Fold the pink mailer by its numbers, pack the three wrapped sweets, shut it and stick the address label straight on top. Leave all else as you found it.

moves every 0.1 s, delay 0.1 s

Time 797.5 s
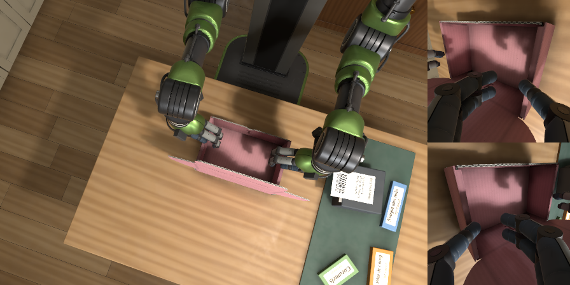C579 R497702294553582477579443479018t500475649i512511646m488511647e496674383 L540702279444582513577557471023t500529649i512489646m488490646e593674351

R499499501 L502500500t500492497i500495500m500495500
R486497506498495504500 L516498495497502494500t500507498i500487500m500486500
R469494513496489509500 L535495489493505487500t500518499i500479500m500479500
R456492518494484513500 L549493484490507482500t500525500i500475501m500475501
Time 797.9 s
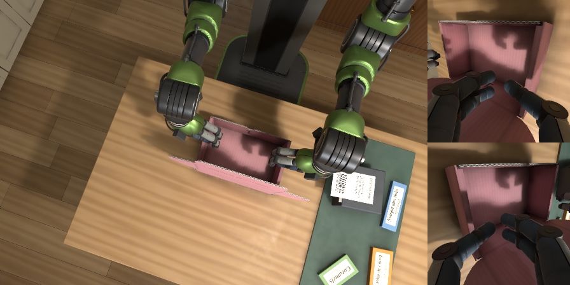C579 R494702294551583478581445482006t500487646i512511646m488511647e495675384 L543702278447584512578554469021t500520646i512482646m488483646e594674351

R451491521494483514500 L554494483489507481500t500527500i500472500m500472500
R450491521493483514500 L555495482488508481500t500521500i500477500m500477500
R450491521492483514500 L555496481487508481500
R451492521491483513500 L555497480487509482500
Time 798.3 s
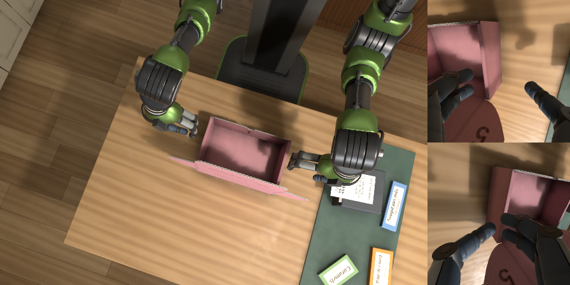C579 R478699300543588481590457501006t500488646i512511646m488511647e493676388 L560700272465594505584533457074t500546646i512456647m488456647e595675351

R451491521490484512500 L555497478487510485500i500498500
R450491521490484511500 L552499474488512490500
R451491521489485511500 L548500468490514495500
R465494515492489508500 L537503459493515498500
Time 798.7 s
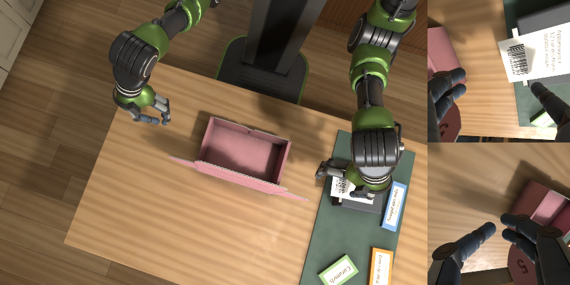C579 R460696308534592478593472525006t500488646i512511646m488511647e492677394 L580700264483598493582510443086t500552646i512449647m488449647e599676354

R482497508 L527504450495514500500
L515506444496512502500
L508507441496510502500
L501507441497508502500
